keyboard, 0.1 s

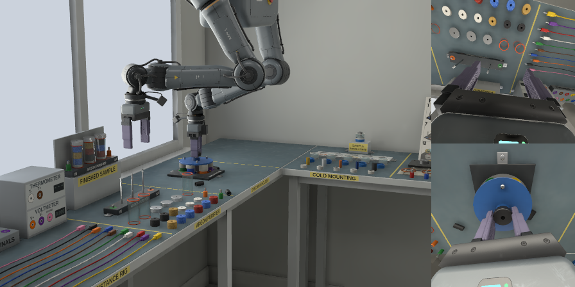R -82 574 2731, 0 100 0, 25 0 97, 38. L -252 416 2158, 0 100 0, -42 0 -91, 94. Base. Camera 662, 0 19 98, 100 1 0

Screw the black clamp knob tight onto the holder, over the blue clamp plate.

R> z11
